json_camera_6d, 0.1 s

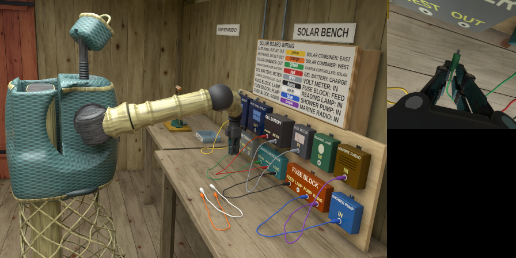R 226 125 2054, 0 96 27, 29 26 -92, 14. Base. Camera 726, 5 -97 -26
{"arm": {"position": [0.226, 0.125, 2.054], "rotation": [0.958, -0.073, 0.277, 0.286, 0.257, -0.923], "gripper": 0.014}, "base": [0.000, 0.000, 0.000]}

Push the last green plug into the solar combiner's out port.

{"arm": {"position": [0.246, 0.129, 2.060], "rotation": [0.957, -0.087, 0.277, 0.291, 0.261, -0.920], "gripper": 0.000}, "base": [0.000, 0.000, 0.000]}
